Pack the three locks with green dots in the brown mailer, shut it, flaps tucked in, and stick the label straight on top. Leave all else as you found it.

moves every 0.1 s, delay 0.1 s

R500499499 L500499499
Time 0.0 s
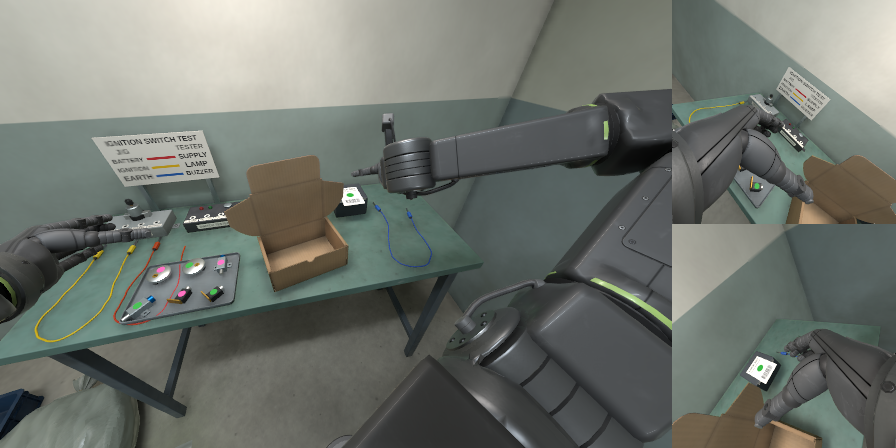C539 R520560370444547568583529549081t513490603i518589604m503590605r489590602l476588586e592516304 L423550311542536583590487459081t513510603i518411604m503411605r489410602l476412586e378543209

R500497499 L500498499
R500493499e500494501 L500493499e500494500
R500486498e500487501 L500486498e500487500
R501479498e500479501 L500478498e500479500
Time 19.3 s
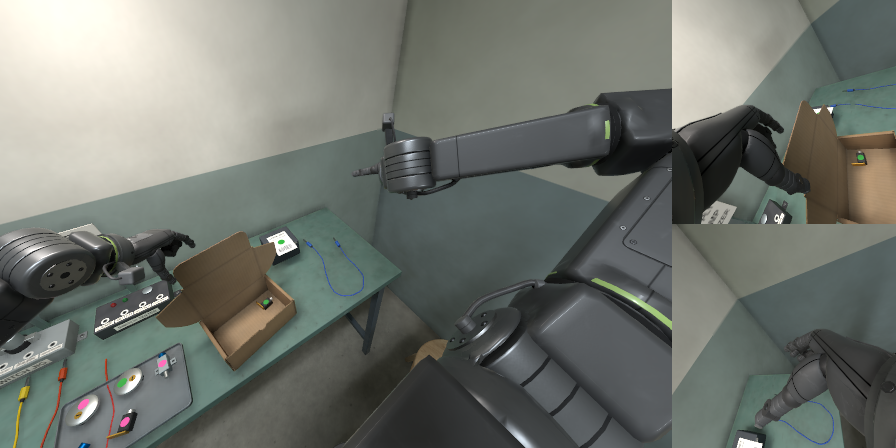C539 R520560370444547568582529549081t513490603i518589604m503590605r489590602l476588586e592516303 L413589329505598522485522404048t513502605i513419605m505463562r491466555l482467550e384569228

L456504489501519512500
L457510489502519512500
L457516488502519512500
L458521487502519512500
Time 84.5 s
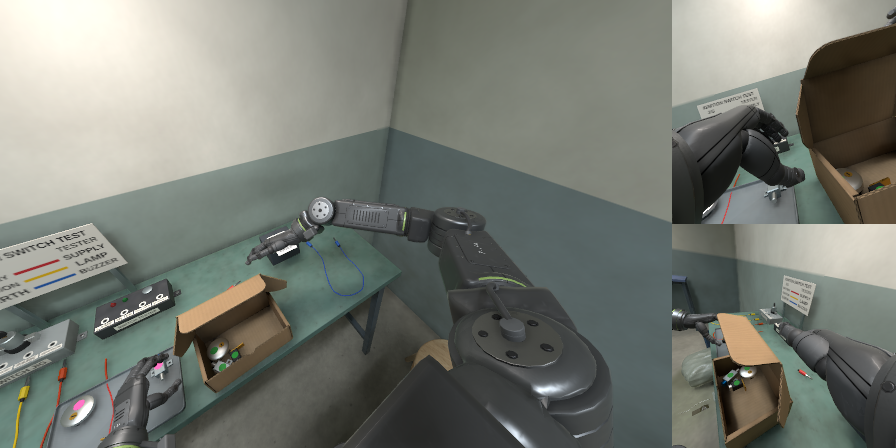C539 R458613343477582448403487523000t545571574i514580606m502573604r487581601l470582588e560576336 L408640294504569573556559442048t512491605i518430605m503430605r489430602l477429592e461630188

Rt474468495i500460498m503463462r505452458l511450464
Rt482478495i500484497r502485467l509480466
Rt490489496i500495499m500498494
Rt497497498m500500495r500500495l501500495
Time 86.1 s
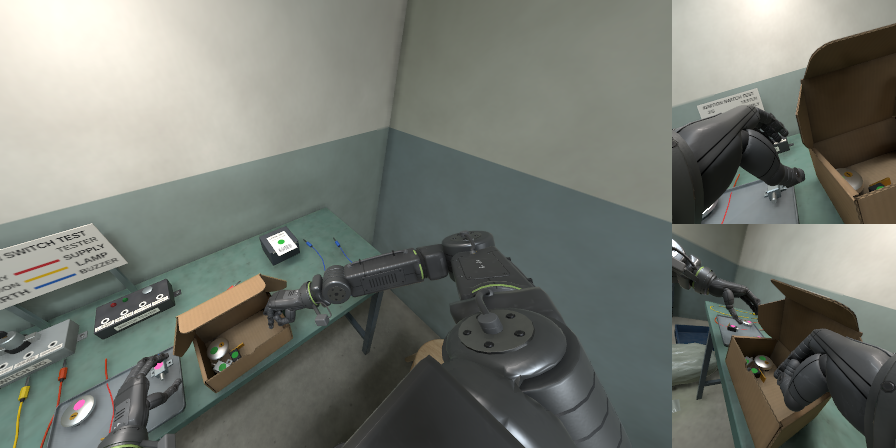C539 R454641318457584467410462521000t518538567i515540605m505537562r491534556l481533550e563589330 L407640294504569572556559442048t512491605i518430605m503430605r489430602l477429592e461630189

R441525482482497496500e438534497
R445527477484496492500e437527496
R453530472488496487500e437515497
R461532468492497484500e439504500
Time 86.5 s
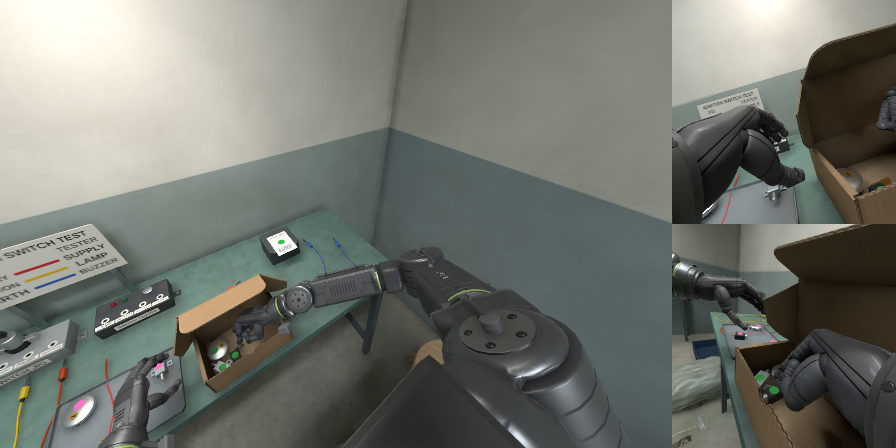C539 R435651310465579449406474524000t518538567i515540605m505537562r491534556l481533550e542599329 L408640294504569573556559442048t512491605i518430605m503430605r489430602l477429592e461630189

R469529469496498483500
R478523476499498487500
R487515484500499491500
R494508492
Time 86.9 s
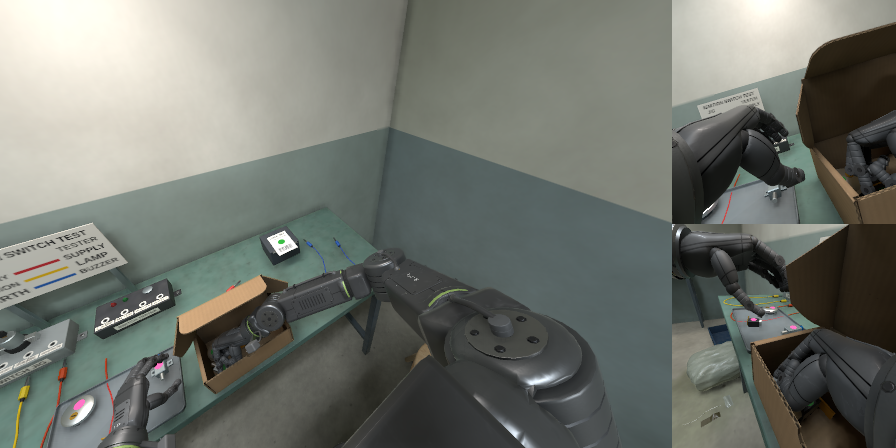C539 R427660301480581445403491522000t518538567i515540605m505537562r491534556l481533550e526599328 L408640294504569573556559442048t512491605i518430605m503430605r489430602l477429592e462630189

R498503497500500498500
R500500499t500499500
hold
hold
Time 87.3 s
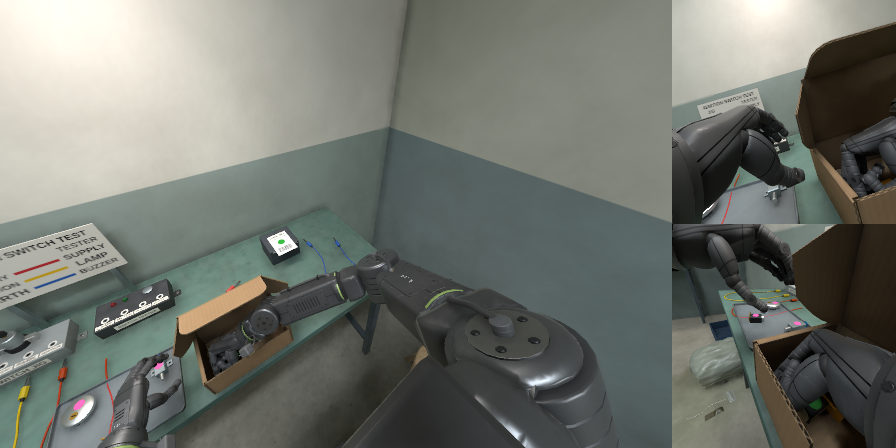C539 R426661300482581445403493522000t518537568i515540605m505537562r491534556l481533550e525599328 L408640294504569573556559442048t512491605i518430605m503430605r489430602l477429592e461630189

hold
hold
R501499499
hold
R501499499
Rt500501500
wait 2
R498500499500501500500
R496501499500502500500
R496503499
R498505499
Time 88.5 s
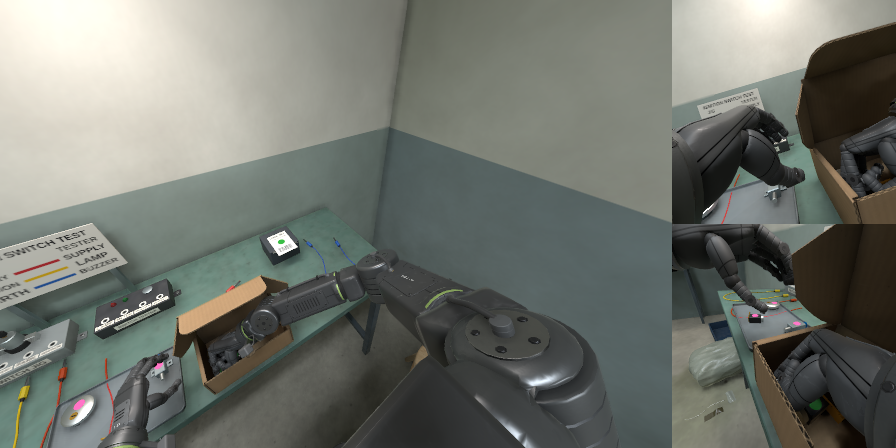C539 R425661300481581445403493523000t518538567i515540605m505537562r491534556l481533550e524599327 L408640294504569573556559442048t512491605i518430605m503430605r489430602l477429592e461630189

R499508499
R500508499
R501506503
R502503507
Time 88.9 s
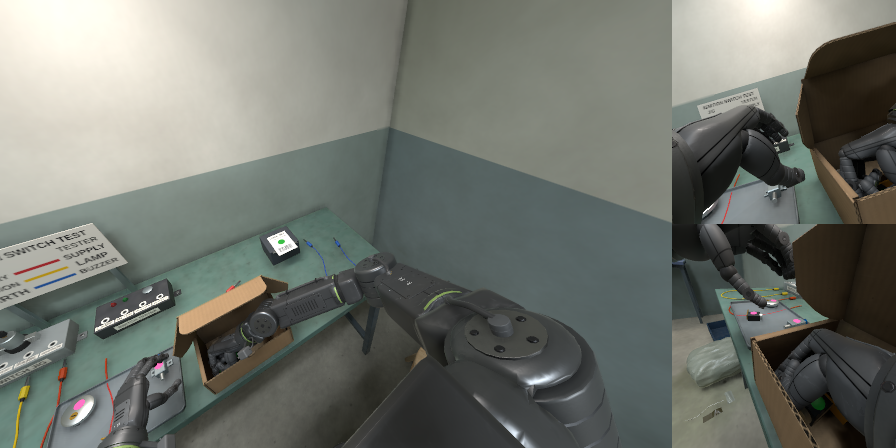C539 R424664300481581445403493523000t518538567i515540605m505537562r491534556l481533550e523601326 L408640294504569573556559442048t512491605i518430605m503430605r489430602l477429592e461630189

R504501512
R505500515
R505499516
R505499514
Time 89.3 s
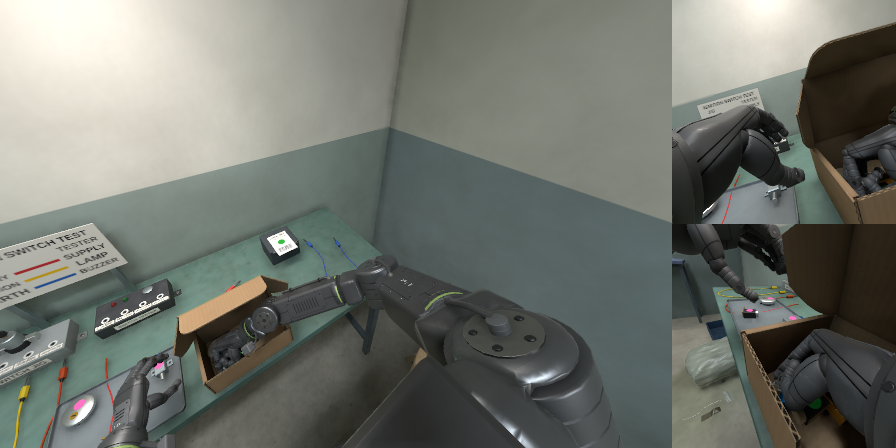C539 R425664305481581445403493523000t518538567i515540605m505537562r491534556l481533550e525602326 L408640294504569573556559442048t512491605i518430605m503430605r489430602l477429592e461630189

R505497508
R505493503
R508485501501502503500
R512477503503504505500e519483514
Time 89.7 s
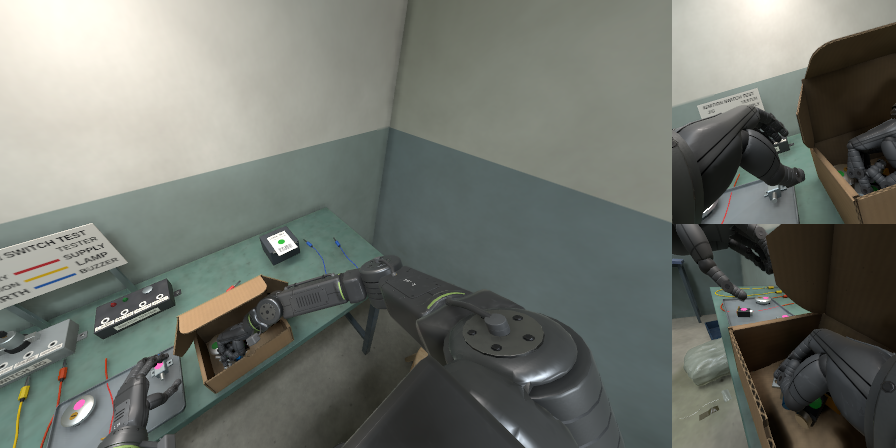C539 R427663308480581445403493524000t518538567i515540605m505537562r491534556l481533550e527600327 L408640294504569573556559442048t512491605i518430605m503430605r489430602l477429592e461630189

R522470509505504509500e532479517
R529468512506504510500
R524477510505502508500
R514488504
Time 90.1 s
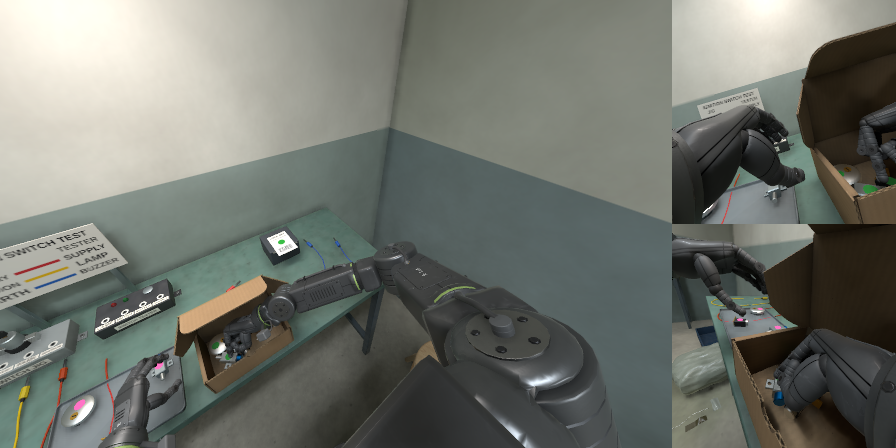C539 R434654311470582452406481528000t518538567i515540605m505537562r491534556l481533550e539594332 L408640294504569573556559442048t512491605i518430605m503430605r489430602l477429592e461630188

hold
hold
hold
hold
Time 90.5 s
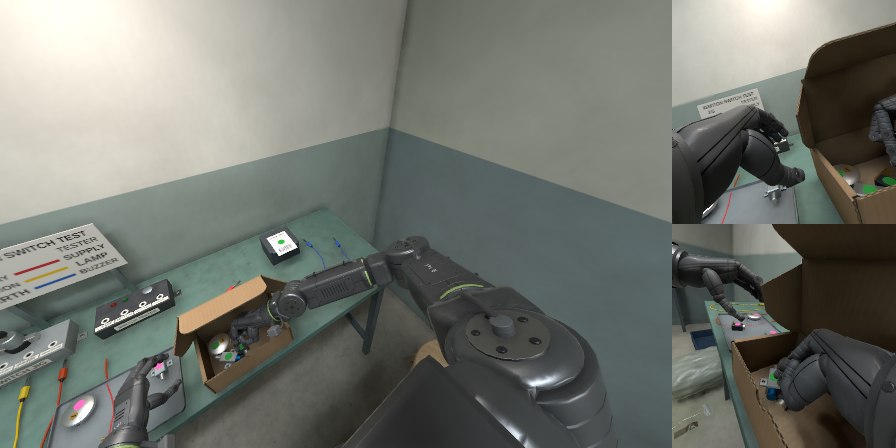C539 R436652312468582453406479527000t518538567i515540605m505537562r491534556l481533550e540593332 L408640294504569573556559442048t512491605i518430605m503430605r489430602l477429592e461630189

hold
R506494497503503504500
R511488496506507509500
R516483495509510513500
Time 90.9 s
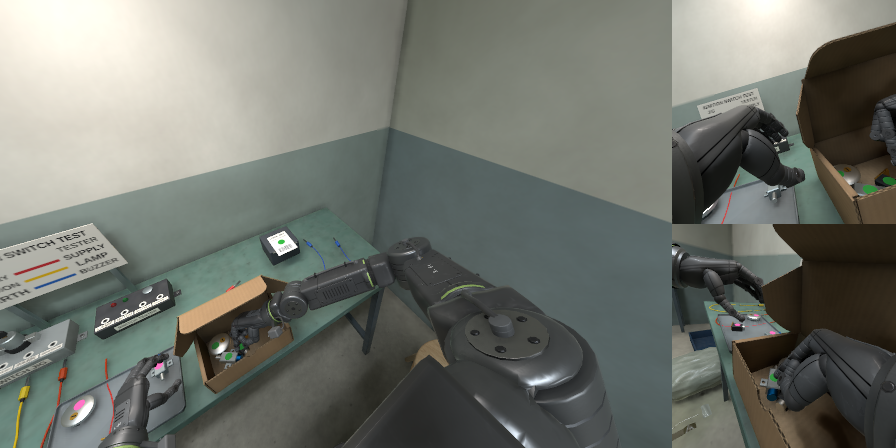C539 R437651312463582456408474529000t518538567i515540605m505537562r491534556l481533550e545596330 L408640294504569573556559442048t512491605i518430605m503430605r489430602l477429592e461630188

R518481495511511515500
R519482496512512515500
R518484494512513515500
R517490488512514514500
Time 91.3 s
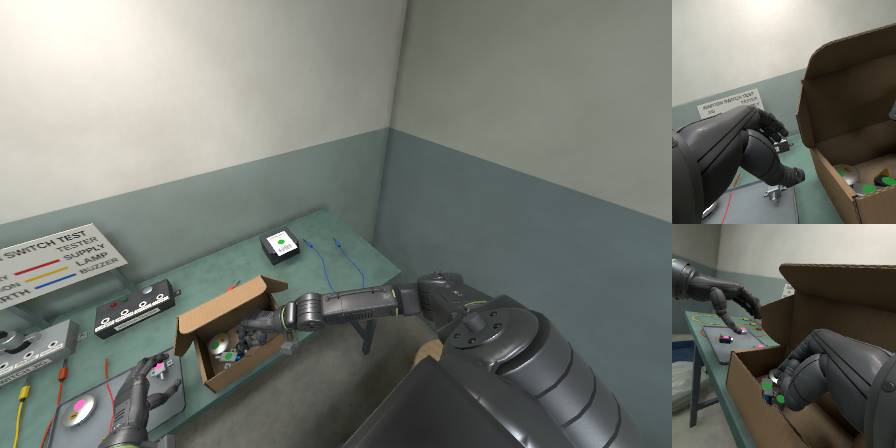C539 R442644311444578473419455536000t518538567i515540605m505537562r491534556l481533550e559610315 L407640294504569573556559442048t512491605i518430605m503430605r489430602l477429592e461630189

R516495482513514513500
R515498478513515512500
R514501477514515511500
R509508478514516510500
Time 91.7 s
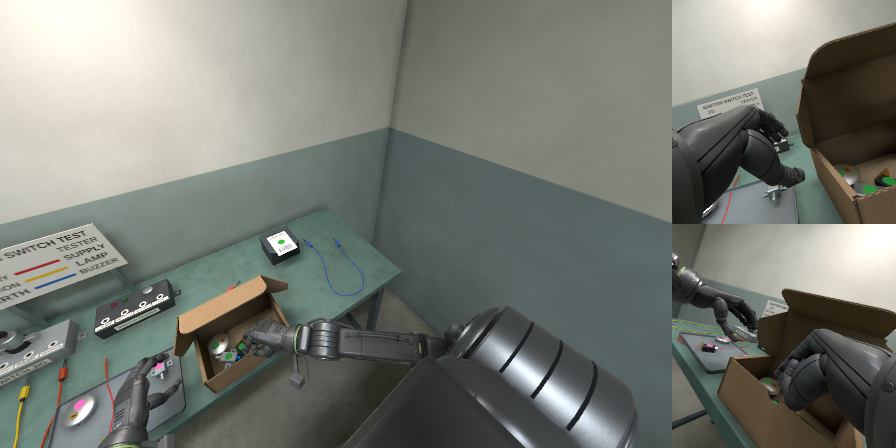C539 R447643305430572495433438541000t518538567i515540605m505537562r491534556l481533550e567623287 L407640294504569573556559442048t512491605i518430605m503430605r489430602l477429592e461630189

R502515480514516509500
R496522482513517508500
R493526483513516507500
R488528487510512505500
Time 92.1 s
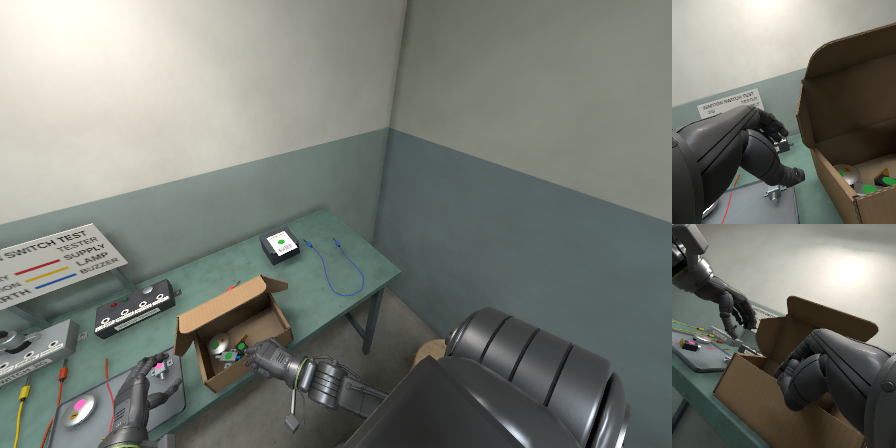C539 R447649300425563520448425541000t518538567i515540605m505537562r491534556l481533550e559627254 L407640294504569573556559442048t512491605i518430605m503430605r489430602l477429592e461630189

R483528493506508503500
R481523501
R483517507
R486509512500500500500
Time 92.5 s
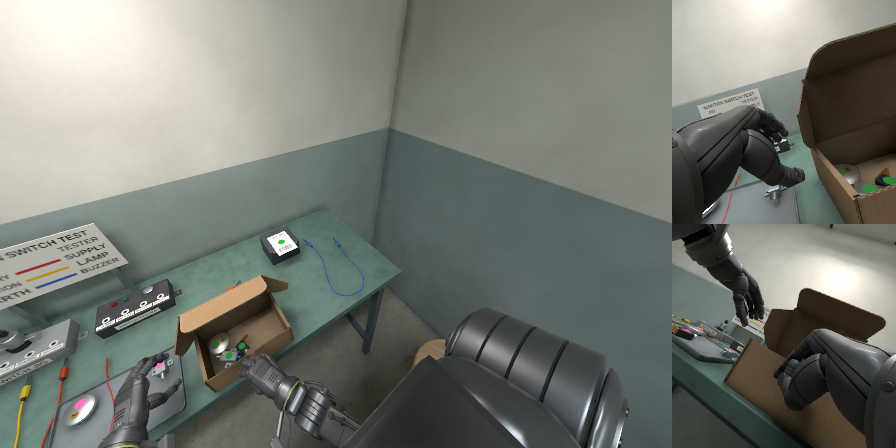C539 R441657299425559529453421540000t518538567i515540605m505537562r491534556l481533550e548628246 L407640294504569573556559442048t512491605i518430605m503430605r489430602l477429592e461630189

R489504514
R491501515
R492500515
R492499515m501500500
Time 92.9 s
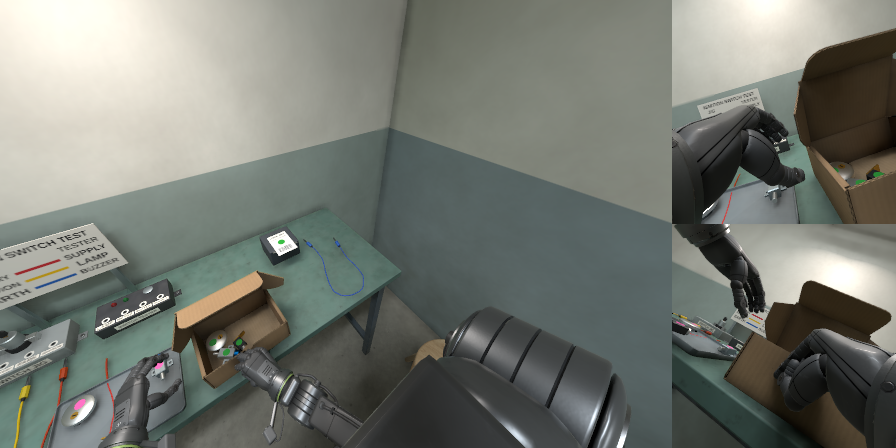C539 R437658304424559528453421540000t518538567i515540605m505537562r491534556l481533550e544630251 L407640294504569573556559442048t512491605i518430605m503430605r489430602l477429592e461630189

R494498512
R506493504
R520486498499499499500
R533479506496496496500
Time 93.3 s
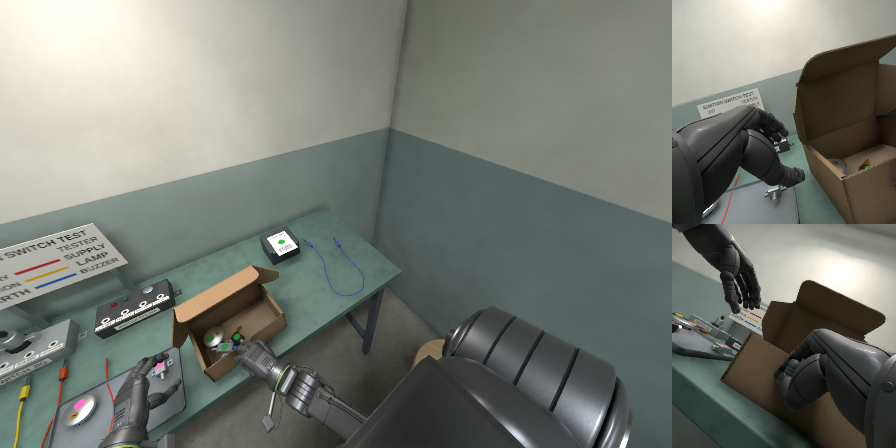C539 R438656307425560528453421540000t518538567i515540605m506537562r491534556l481533550e546630253 L408640294504569573556558442048t512491605i518430605m503430605r489430602l477429592e461630189

R540474519493493494500
R543473530491491493500
R543473535491491492500
R541473537491490492500
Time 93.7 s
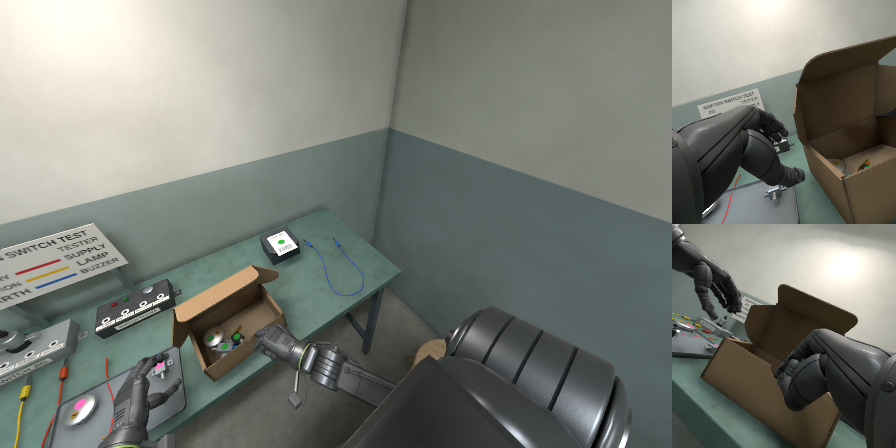C539 R452648315428568515443430542000t518538567i515540605m506537562r491534556l481533550e566626273 L407640294504569573556559442048t512491605i518430605m503430605r489430602l477429592e461630189

R539474538491490492500
R534478542491490492500
R530482547491490492500
R525485548491491492500
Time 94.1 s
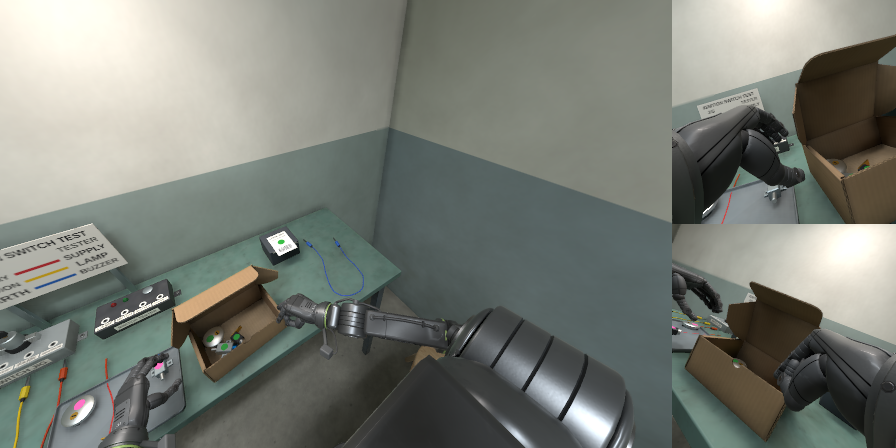C539 R464640328434575498431440542000t518538567i515540605m506537562r491534556l481533550e580607303 L407640294504569573556559442048t512491605i518430605m503430605r489430602l477429592e461630189

R523487547492492492500
R522488544493493492500
R522488543493493493500e492432543
R520489536494495494500
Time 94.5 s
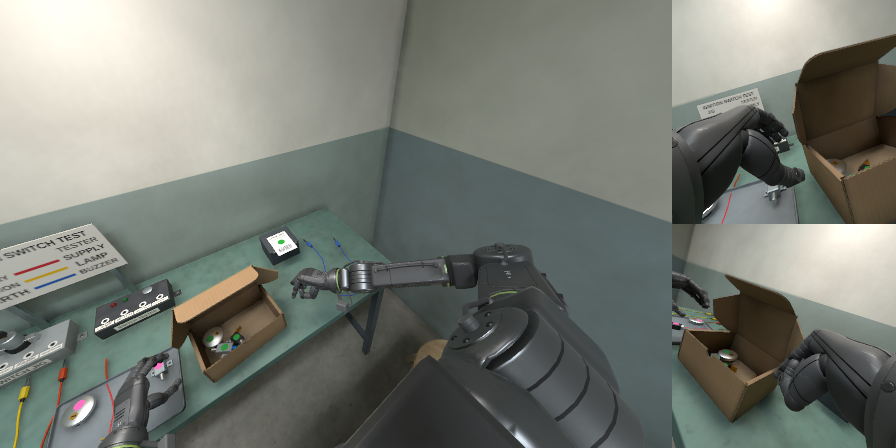C539 R472636344441580485423451540000t518538567i515540605m506537562r491534556l481533550e580581324 L407640294504569573556559442048t512491605i518430605m503430605r489430602l477429592e461630188

R513494520
R506497507
R501499499500499499500
hold
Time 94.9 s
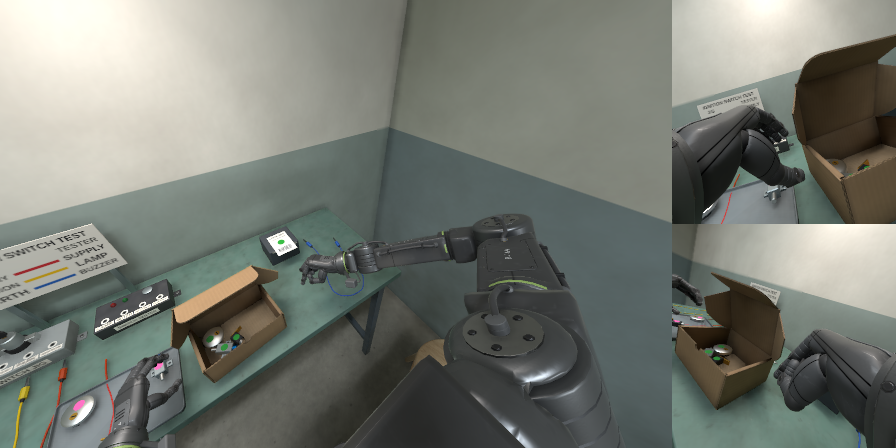C539 R476635350445581481420455540000t518538567i515540605m506537562r491534556l481533550e579574328 L407640294504569573556559442048t512491605i518430605m503430605r489430602l477429592e461630188

hold
hold
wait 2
R498499498
hold
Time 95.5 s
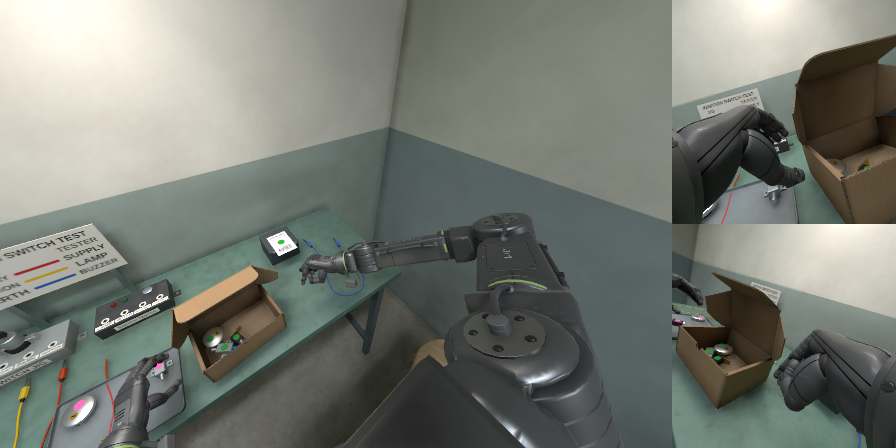C539 R476635349445581481420455539000t518538567i515540605m506537562r491534556l481533550e579574328 L407640294504569573556559442048t512491605i518430605m503430605r489430602l477429592e461630188

hold
hold
R500499498
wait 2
Rt500500506i499506502m499500503
Rt498494523i499520504m499502516r500499509l500499503
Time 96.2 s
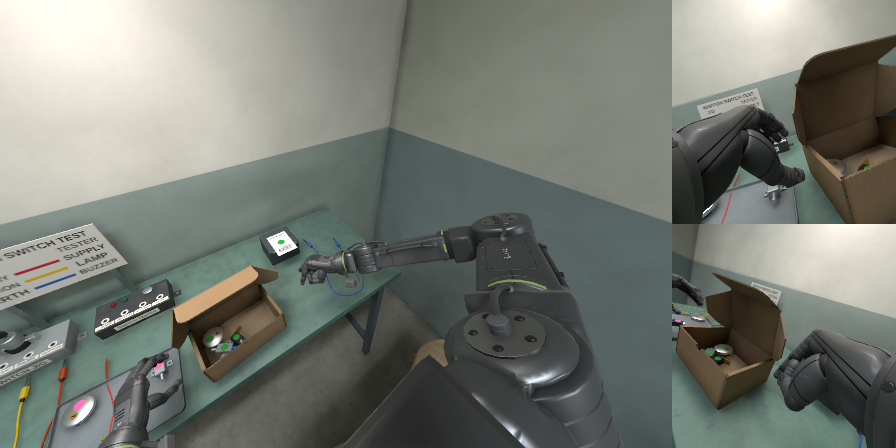C539 R475635349445581481420455539000t518538569i514542605m505537563r491534556l481533550e578574328 L407640294504569573556559442048t512491605i518430605m503430605r489430602l477429592e461630188

Rt496474535i500536502m498518534r499508532l501499519
Rt496459529i503536500m498540538r498532544l498518538
Rt497459512i504529496m499549524r498554533l494548533
Rt499477500r499547513l494550516
